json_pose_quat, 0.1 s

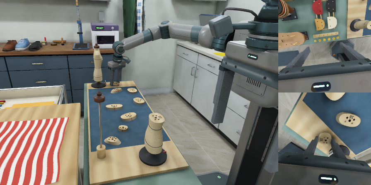R 559 -679 27, 10 -14 -99, 81 58 0, 53. L 474 351 298, 0 0 -100, 0 -100 0, 128. Base. Camera 741 579 509, -25 -88 -40, -96 26 3
{"right": {"position": [0.559, -0.679, 0.027], "rotation": [0.076, 0.455, 0.886, -0.040], "gripper": 0.053}, "left": {"position": [0.474, 0.351, 0.298], "rotation": [0.001, -1.000, -0.001, 0.001], "gripper": 0.128}, "base": [0.000, 0.000, 0.000]}

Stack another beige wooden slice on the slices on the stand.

{"right": {"position": [0.551, -0.642, 0.062], "rotation": [0.075, 0.462, 0.883, -0.040], "gripper": 0.048}, "left": {"position": [0.474, 0.350, 0.298]}}
